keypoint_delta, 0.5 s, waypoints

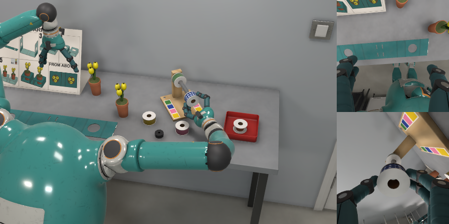R 78 1148 1364, -35 0 94, -66 71 -25, 49, tips 0 -34 145, 12 32 147, -12 33 146. L -457 983 1397, 0 100 0, 95 0 -32, 126, tips 0 75 145, 12 -74 147, -12 -74 147. Base. Camera 1272, -1 66 75, 100 2 0

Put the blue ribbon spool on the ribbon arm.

R495498512490511496509491503t500516496i500489497m500488498 L500500500 B500500500
